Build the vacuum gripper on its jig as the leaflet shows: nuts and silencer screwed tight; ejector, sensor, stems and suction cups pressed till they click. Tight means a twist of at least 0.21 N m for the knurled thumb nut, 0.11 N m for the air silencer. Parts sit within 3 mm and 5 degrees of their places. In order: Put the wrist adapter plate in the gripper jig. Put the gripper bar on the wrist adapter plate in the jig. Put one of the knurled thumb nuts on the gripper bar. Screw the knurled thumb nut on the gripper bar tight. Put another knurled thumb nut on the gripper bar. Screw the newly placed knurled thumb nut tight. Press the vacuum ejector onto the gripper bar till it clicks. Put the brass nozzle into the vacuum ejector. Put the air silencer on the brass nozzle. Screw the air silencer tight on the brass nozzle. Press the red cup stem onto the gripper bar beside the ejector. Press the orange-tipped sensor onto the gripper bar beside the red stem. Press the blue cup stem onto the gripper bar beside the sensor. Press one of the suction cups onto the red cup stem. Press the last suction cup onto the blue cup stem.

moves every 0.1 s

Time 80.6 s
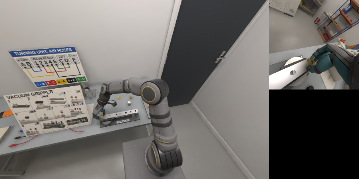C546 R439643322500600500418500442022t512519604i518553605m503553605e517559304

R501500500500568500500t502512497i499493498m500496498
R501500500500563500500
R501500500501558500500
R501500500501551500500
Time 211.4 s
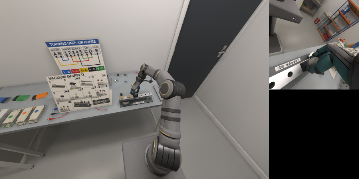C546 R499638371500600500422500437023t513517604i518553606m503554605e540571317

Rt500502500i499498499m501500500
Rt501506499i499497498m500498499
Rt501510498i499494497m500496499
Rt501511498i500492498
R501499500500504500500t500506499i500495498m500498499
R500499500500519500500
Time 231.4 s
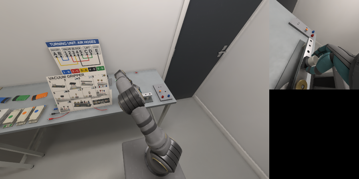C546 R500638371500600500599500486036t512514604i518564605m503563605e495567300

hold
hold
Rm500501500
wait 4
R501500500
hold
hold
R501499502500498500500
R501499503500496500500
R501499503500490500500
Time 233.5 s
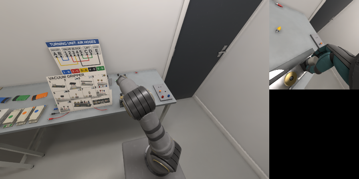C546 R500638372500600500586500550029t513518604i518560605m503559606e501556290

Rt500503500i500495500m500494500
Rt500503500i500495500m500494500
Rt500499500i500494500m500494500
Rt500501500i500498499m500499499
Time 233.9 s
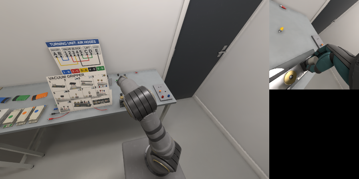C546 R500638372500600500585500553022t513519604i518555606m503553606e502556289

Rt501508498i500495498m501498498
Rt501516496i500491497m501496498
Rt502520494i499488496m501494497
Rt501518495
Ri499488496m500493497
R501499500500504500500m500493498
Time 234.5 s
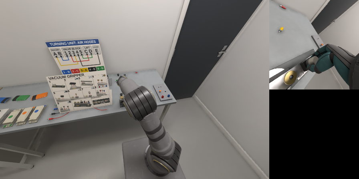C546 R500638372500600500585500553019t513522604i518554605m503553605e502556289

R501499500500511500500t502518495
R501499500500518500500
R501500500500523500500
R501500500500525500500
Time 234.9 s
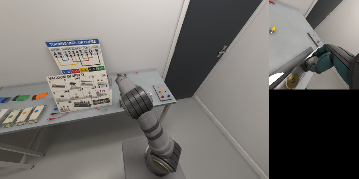C546 R500638372500600500594500535019t510522604i518554605m503553606e499558291

R501500499500525500500
R501500499500525500500t506518495
R501499499500525500500
R501499499500525501500t509518495
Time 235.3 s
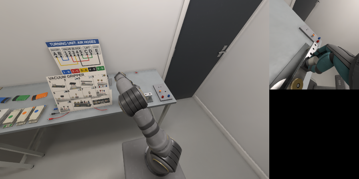C546 R500638372500600500600500508019t507522604i519553605m503553606e496563296

R501499500500525501500
R501500500499521500500t511518495
R501500500499514500500t513519495
hold
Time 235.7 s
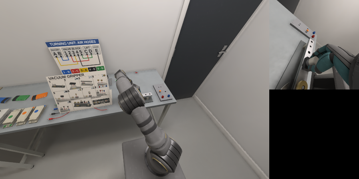C546 R500638372500600500599500487019t509522604i519553605m503553606e495567300

hold
hold
hold
Rt512519494
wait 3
Rt506510498i499495499m500496499
Rt499500500i500499500m500499500
Rt500499500i500501500m500501500
Rt500499500i500502500m500502500
Rt501499500i500502500m500502500
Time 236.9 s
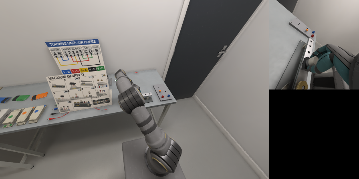C546 R500638371500600499599500486023t509519604i519555605m503555606e495568301

Rt501498500i500502500m500503500
Rt502492500i499509500m500509500
Rt502494500i499508500m500508499
Rt502497500
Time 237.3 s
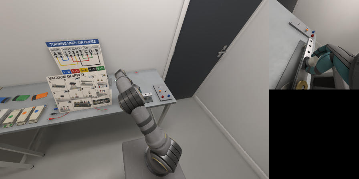C546 R500638371500600499599500486037t511513604i518563605m503563605e495568301

Rt501500500i499502500
Rt501501500
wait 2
R501487500
R503474501500499500500t500503500i500497500m500497500
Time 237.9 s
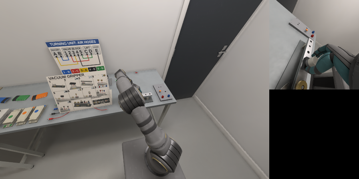C546 R500637371500600499599500486037t512514604i518564605m503564605e495567301

R513464503500496500500i500498500m500499500
R526463507500491500500t501510499i500494499m500497500
R543473510500485500500t500501500i500499500m500499500
R555485513500480500500t500507499i500495499m500497499
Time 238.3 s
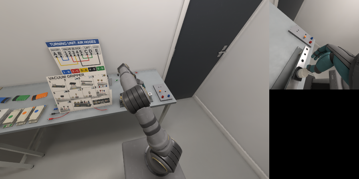C546 R508626374500600500600500497028t513520604i518560605m503562605e499562298

R562494514500477500500t500497500i500502500m500499500
R566498514500476500500
R566499511500475500500t500496501m500501501
R567500507500475500500
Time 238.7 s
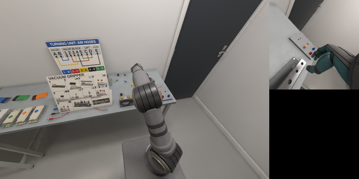C546 R529625378500600499597501524031t513518604i518561605m503561605e508556295

R568500502501475500500
R568500499501476500500
R567503498501476500500
R564509497500477500500
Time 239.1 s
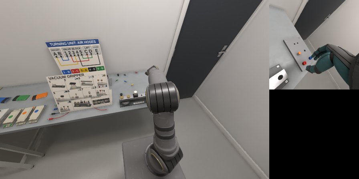C546 R551626378500600500587501549031t513517605i518561605m503561606e518551291

R550524498500482500500
R533539498500488500500
R516547499
R506547500
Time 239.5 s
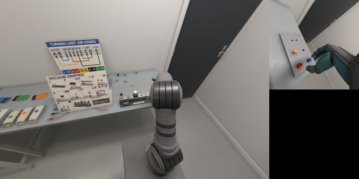C546 R562638377500600499580501561031t513518605i518561605m503561606e522551294

R502541500501499500500
R501533500
R501521500
R500511500
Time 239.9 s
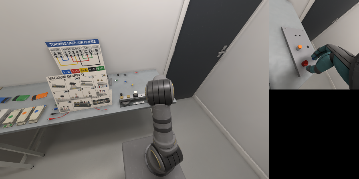C546 R562648377500600500579500561031t513518605i518561605m503561606e519555300

hold
R500501500
hold
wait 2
R500508502
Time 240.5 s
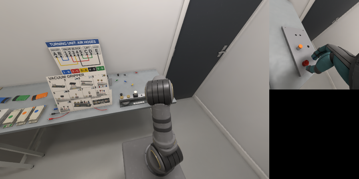C546 R562648377500600500579500561031t513518605i518561605m503561606e519555300

R501516504
R501521504
R501520503t500504500i500499501m500497500
R500514501t500506500i500496501m500494500
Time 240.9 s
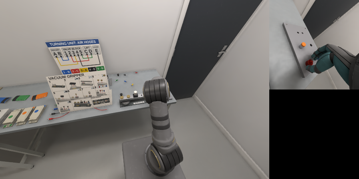C546 R562655378500600500579500561028t513519605i518561605m503560606e518558304

R500509500t500506500
Rt500505500i500493500m500494500
Rt500505500i500493500m500494500
Rt500505500i500493500m500494500
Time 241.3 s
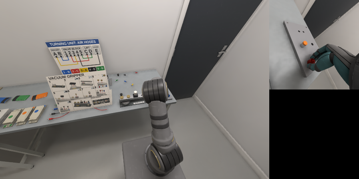C546 R562656378500600500579500561016t513525605i518554606m503552606e517559305

Rt500500499m500494500
Rt500505499i500495499m500498499
Rt501511497i500493497m500498498
Rt501518494i499491496m500497497
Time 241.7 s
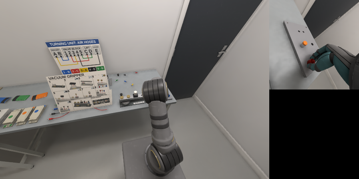C546 R562656378500600500579500561013t513525605i518552606m503551605e517559305

Rt501518494i499490496m500496498
Rt501512497i499493498m500497499
Rt501510497
R501493501
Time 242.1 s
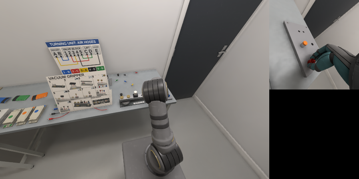C546 R562656378500600500579500561013t513526605i517552606m503552605e517559305

R501481501t501511497
R501466501
R501454500
R500444500500501499500
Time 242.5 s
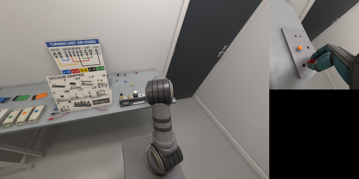C546 R562645378500600500579500561013t513526605i517552606m503552605e519556301

R500438500
R494438500499504500500t501512496i500491497m501495498
R484444499499508500500t501514496i500490497
R472458498499514500500t501515495i500489496
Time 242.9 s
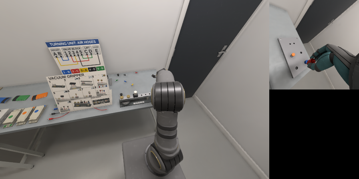C546 R559626378500600500582500557013t513526604i518552606m503552605e522550291

R462475497500519500500
R457488497500522500500
R454496497500523500500t502515495m500494498
R453499497500524500500
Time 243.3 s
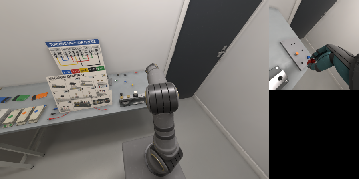C546 R546622377500600500593500536012t512526604i519551605m503551606e517550290

R453500497500524500500
R453501497500524500500t502513496i498492497m500495498
R453500497499523500500t502511497i499493498m500496498
R453500497499523500500t502512497
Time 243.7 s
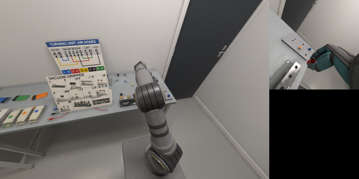C546 R530622376500600500600500509013t513526605i518552606m503551605e510555294

R453501497499523500500t502514496i499491497m501495498
R455507497500522500500t502515495i499489496
R460518497500520500500
R470528497500516500500
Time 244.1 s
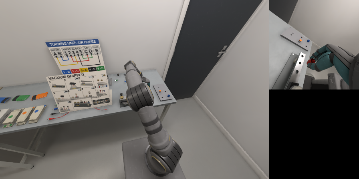C546 R516625375500600500599500485012t513526605i518552605m504551605e502561300

R482536498500510501500t501511497i499493498m500496498
R492537499500505501500
R498534500
R501525500
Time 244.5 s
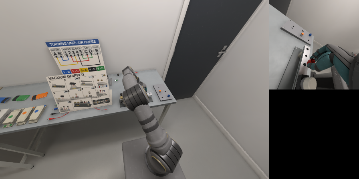C546 R512636374500600500598500479013t513526605i518552606m503551605e499566303

hold
R501506500
hold
hold
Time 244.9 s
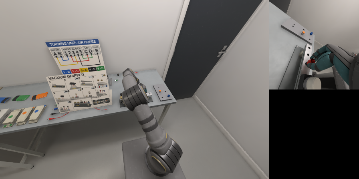C546 R513639374500600500598500479013t513526605i518552606m503551605e498567304

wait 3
R501501501499500499500
R501502501499500498500
R501503501
R501503500
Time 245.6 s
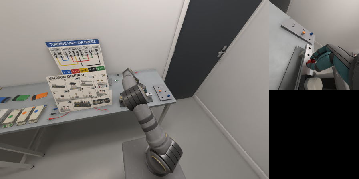C546 R513639375501600499598498479013t513526605i518552606m503551605e498568304

R500503500
R500503500
R500503500
R501502500
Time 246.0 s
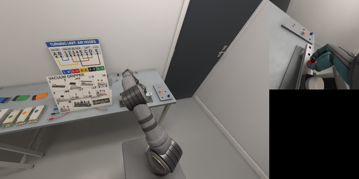C546 R512640375502600499598498479013t513526605i518552606m503551605e497569305

R501502500
R501502500
hold
hold
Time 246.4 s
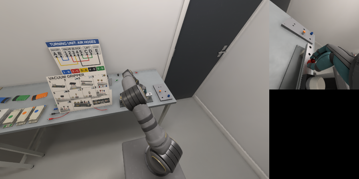C546 R513641375502600499598498479013t513526605i518552606m503551605e497569305

hold
R501501500
R501502500
R501504500
R500504500
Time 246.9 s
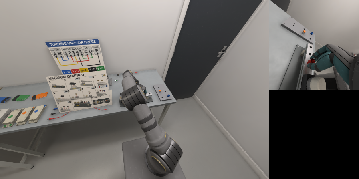C546 R513642375502600499598498479013t513526605i518552606m503551605e497569305

R500505500
R500505500
R501505501
R501505501
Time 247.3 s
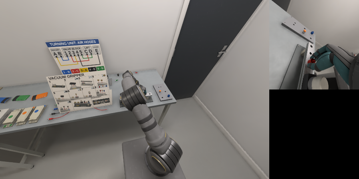C546 R513643375502600499598498479013t513526605i518552606m503551605e497570305

Rt501512496i499491497
Rt502514495i499490496
Rt502515495i499489496m500495498
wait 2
R500499500
R500496500
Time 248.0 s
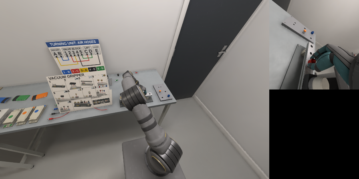C546 R513644375502600499598498479012t513527604i517552605m503551605e497570306

hold
Rt502513496i500491497m501496499
Rt502514496i500490497m501495499
Rt502515495m501494498
Ri499489496
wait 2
Rt501507498i500494499m500497499
R500499501t500501500i501500500m500500501
Rt500499500i500501500m500501500
